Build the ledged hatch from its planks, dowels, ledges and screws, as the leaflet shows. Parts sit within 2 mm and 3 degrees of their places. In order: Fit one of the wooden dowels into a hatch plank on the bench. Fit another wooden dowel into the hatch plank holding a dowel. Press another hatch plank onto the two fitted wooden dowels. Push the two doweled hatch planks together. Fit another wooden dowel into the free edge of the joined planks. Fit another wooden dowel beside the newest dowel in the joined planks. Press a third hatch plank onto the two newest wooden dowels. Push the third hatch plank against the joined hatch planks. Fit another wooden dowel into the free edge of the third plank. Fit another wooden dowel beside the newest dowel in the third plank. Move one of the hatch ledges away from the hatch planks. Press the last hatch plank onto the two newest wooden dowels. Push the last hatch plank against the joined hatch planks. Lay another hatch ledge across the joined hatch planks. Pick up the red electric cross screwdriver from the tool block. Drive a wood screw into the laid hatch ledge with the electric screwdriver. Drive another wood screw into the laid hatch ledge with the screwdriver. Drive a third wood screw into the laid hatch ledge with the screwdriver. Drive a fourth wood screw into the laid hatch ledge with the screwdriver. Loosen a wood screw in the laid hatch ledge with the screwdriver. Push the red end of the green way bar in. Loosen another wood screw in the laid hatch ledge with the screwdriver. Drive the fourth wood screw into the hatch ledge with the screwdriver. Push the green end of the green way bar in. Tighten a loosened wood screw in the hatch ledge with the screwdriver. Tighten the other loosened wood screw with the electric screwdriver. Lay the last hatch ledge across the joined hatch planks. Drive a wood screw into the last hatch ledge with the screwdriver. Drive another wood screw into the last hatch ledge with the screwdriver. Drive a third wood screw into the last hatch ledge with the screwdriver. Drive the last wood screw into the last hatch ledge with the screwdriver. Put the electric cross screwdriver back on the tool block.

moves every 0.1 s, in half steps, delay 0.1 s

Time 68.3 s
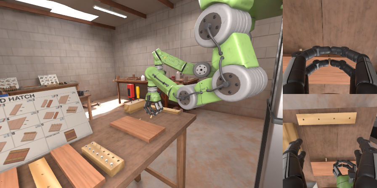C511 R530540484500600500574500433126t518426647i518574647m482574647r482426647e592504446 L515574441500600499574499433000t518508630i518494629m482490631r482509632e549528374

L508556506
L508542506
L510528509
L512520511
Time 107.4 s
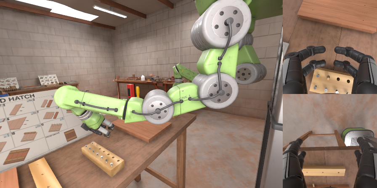C511 R572567503500600500574500433126t518426647i518574647m482574646r482426646e607524437 L450568385530579553587500451018t518517631i518483631m482483631r482517630e507525346

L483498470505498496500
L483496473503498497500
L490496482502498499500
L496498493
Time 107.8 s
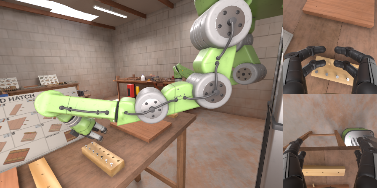C511 R572567503500600500574500433126t518426647i518574647m482574646r482426646e607524437 L446568379531577556588499452018t518517631i518483631m482483631r482517630e504523344

hold
hold
hold
hold
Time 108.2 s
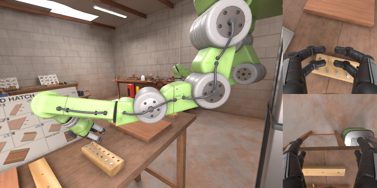C511 R572567503500600500574500433126t518426647i518574647m482574646r482426646e607524437 L445568378531577556588500452018t518517631i518483631m482483631r482517630e503523343

L503514500
L503530500
L503534500
L502524499
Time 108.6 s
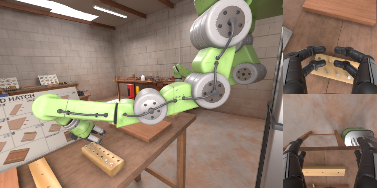C511 R572567503500600500574500433126t518426647i518574647m482574646r482426646e607524437 L446572379531577556588499452018t518517631i518483631m482483631r482517630e503526344

L502512499
hold
hold
hold
Lt500493500i500505500m500505500r500495500
